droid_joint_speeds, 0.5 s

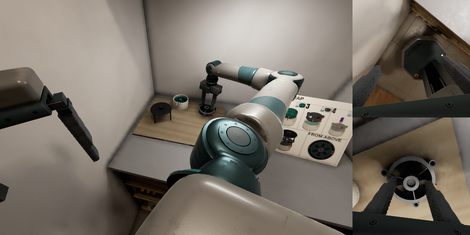R joints 99 113 -106 87 -94 83 -98, 222 -823 67, -1 -1 -100, -96 29 1, 60. L joints 144 5 -102 113 141 -69 59, 338 -83 391, 0 0 -100, -55 -84 0, 128. Torso joints 708. Base. Head -64 42. Camera 89 -79 620, 33 -67 -67, -90 -44 0

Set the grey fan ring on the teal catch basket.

[0.00, -0.01, 0.00, -0.01, 0.01, 0.00, -0.01, 0.85, 0.00, 0.00, 0.01, -0.01, 0.01, -0.02, -0.01, 0.00, -0.006, 0.000, 0.000, 0.000, 0.00, 0.00]
